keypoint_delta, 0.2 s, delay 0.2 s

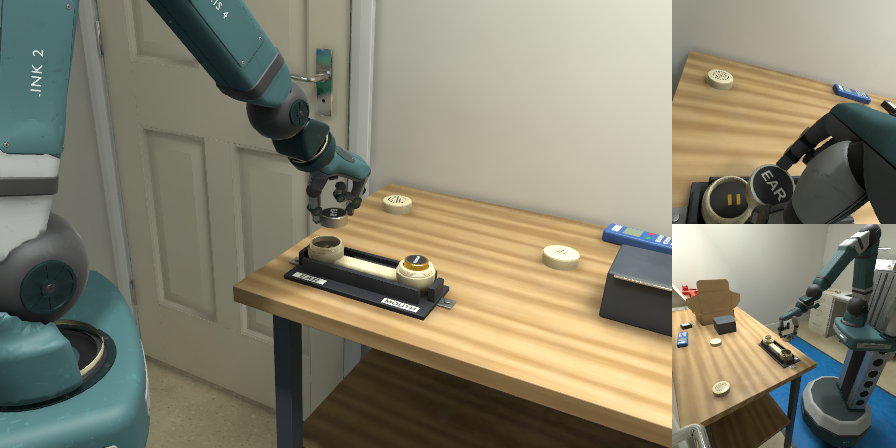R 3 362 878, -11 95 30, 89 -4 45, 24, tips 15 19 124, 15 72 125, 6 44 63. Base. Camera 480, 0 40 92, 100 -1 0

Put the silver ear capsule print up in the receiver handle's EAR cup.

R495510515512499505485500493t501513498i502488498m500500500 B500500500
